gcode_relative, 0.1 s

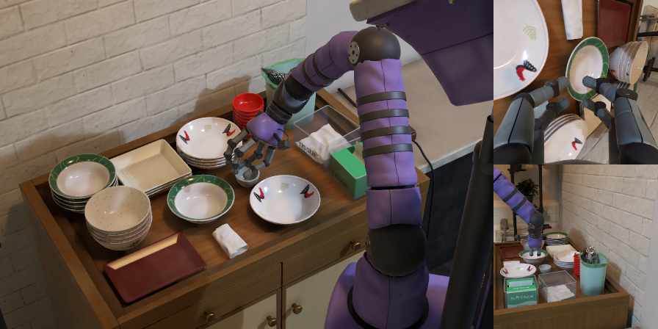R 452 -320 775, 50 43 -75, 58 48 66, 19, tips 18 -17 146, 18 17 146, -18 18 146, -18 -18 146. Camera 53 1100 2065, 19 -73 -66, -97 -24 -2

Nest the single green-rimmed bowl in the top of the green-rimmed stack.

G91 G1 X3.5 Y1.9 Z-10.1 A0.0 B0.0 C0.0 S19.4
